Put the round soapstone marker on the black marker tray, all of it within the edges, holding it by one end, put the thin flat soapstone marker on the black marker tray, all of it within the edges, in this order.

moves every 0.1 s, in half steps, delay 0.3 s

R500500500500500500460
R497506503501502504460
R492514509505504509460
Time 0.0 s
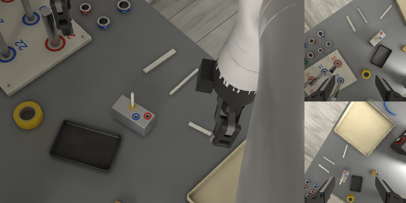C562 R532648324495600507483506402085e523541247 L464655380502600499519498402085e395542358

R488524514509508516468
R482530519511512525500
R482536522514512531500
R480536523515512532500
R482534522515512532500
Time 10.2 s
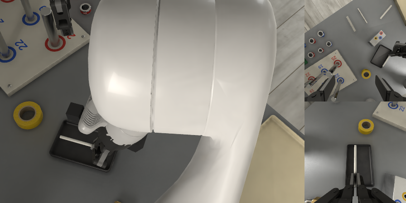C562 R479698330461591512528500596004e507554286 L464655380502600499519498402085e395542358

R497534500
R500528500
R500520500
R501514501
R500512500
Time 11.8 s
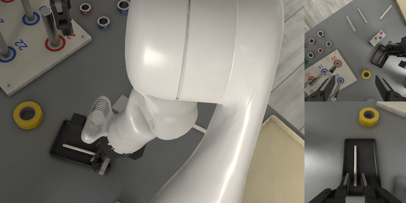C562 R478709331461591511528500596026e512562295 L464655380502600498519498402085e395542358

R504456502
R519434507500502500500
R539428508500506500500
R566442516500508500500
R588466520500510500500
R601486522499510501500
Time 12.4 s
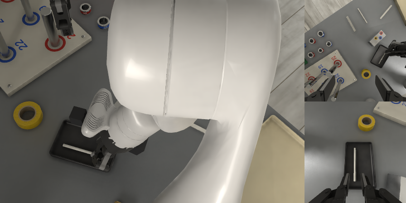C562 R481698331461591512530500595026e509554285 L464655380502600498519498402085e395542358

R602496524499510501500
R604502523499510501500
R604502523500510500500
R602502521500510500500
R601502522501510501500
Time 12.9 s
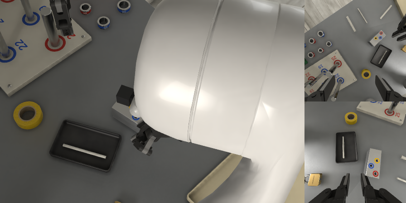C562 R506691336462591516539500592026e519554283 L464655380502600499519498402085e395542358

R594506521501510501500
R581510519500508500500
R564516515500506500500
R552522510
R531524507500502500500
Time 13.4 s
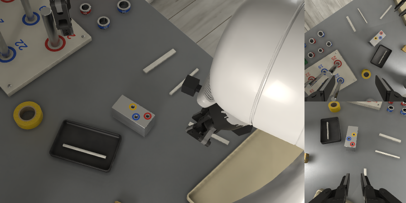C562 R533692341463591520547500588026e531560287 L464655380502600499519498402085e395542358

R514520504
R505514503
hold
R499500501
hold
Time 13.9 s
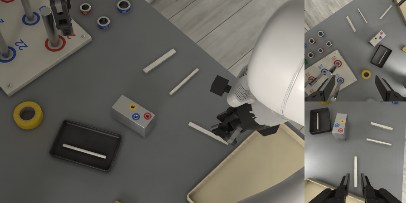C562 R543697343463591520549501587026e537564291 L464655380502600499519498402085e395542358

hold
hold
R494516503
R487532506e499516520
R481542506e500522527
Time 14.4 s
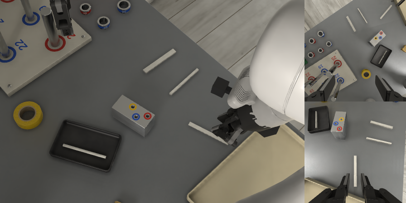C562 R543698343463591520549500587026e537564291 L464655380502600498519498402085e395542358

R485538508
R487532506
R488524505
R493516504
R496514501
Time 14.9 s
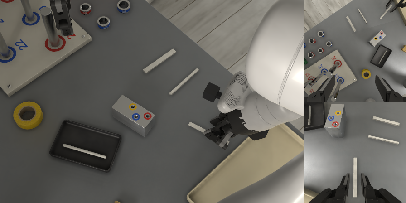C562 R540707345463591520549500587026e538569296 L464655380502600499519498402085e395542358

R496506501
hold
hold
hold
R501500501500500500474
